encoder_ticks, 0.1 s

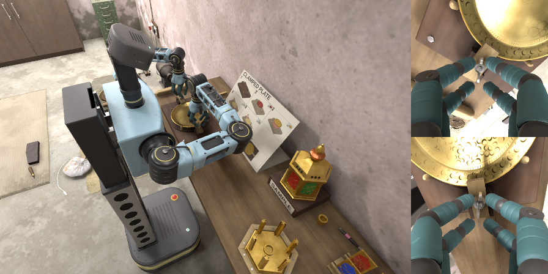R joints 82 0 -82 100 83 -99 108, 324 96 113, 0 0 -100, 99 -16 0, 12, tips 19 -13 130, 19 14 131, -19 13 131, -19 -14 131. L joints 112 96 -109 135 -89 94 -107, 326 341 113, 0 0 -100, -83 -56 0, 11, tips 19 14 131, 19 -13 130, -19 -14 131, -19 13 131. Torso joints 634. Base. Camera 10 -657 896, 28 61 -74, 91 -42 0
2979,2046,1117,3185,2995,919,3281,12,19,-13,130,19,14,131,-19,13,131,-19,-14,131,3328,3140,806,3586,1031,3114,835,11,19,14,131,19,-13,130,-19,-14,131,-19,13,131,634,0,0,2048

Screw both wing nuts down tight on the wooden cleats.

2996,2047,1105,3183,3010,932,2827,13,19,-14,131,19,14,131,-19,14,131,-19,-14,131,3315,3141,819,3586,1032,3113,1290,13,19,14,131,19,-14,130,-19,-15,131,-19,14,130,634,0,0,2048
